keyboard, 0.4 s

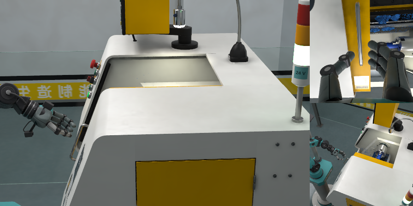R -288 678 1552, 83 56 3, -5 1 100, 24, tips 0 -20 122, 19 18 123, 0 19 123, -19 18 123. Camera 1871, 0 35 94, 100 1 0

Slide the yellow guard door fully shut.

> d21 f17 s2
